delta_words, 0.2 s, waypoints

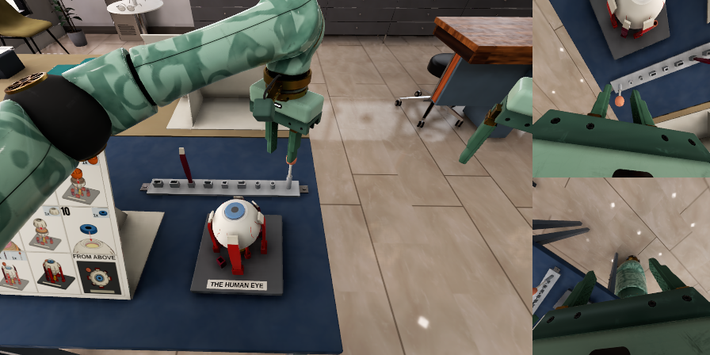R 362 269 264, 1 100 1, 81 0 -59, 93. L 29 312 354, -1 100 -1, -80 0 60, 34. Base. Camera 489, 0 74 67, 100 0 0

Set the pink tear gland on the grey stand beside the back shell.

R right 0 tipaway 0 L right 20 down 1 away 38 tipaway 1 ccw 5 B500500500
